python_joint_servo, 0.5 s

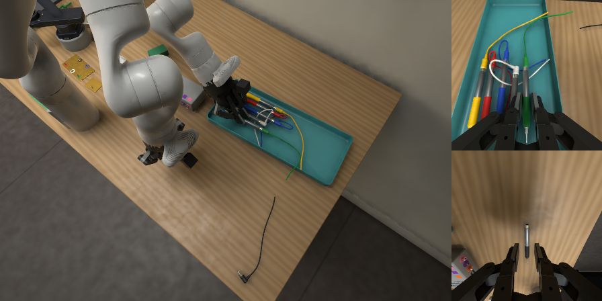R joints -2 37 47 121 -35 51 -153, 320 -499 73, -14 14 -98, -71 -71 0, 26. L joints 68 73 21 43 -6 30 -24, 530 -398 35, 47 -40 -79, -64 -77 0, 17. Camera 456 -775 654, 3 40 -92, 99 -12 -2
right.servo_j([-0.041, 0.653, 0.820, 2.104, -0.608, 0.885, -2.662])
right.gripper.move(0.026)
left.servo_j([1.189, 1.278, 0.362, 0.747, -0.099, 0.527, -0.425])
left.gripper.move(0.017)

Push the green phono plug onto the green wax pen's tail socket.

right.servo_j([-0.099, 0.737, 0.736, 2.126, -0.701, 0.789, -2.589])
left.servo_j([1.197, 1.198, 0.357, 0.798, -0.092, 0.557, -0.410])
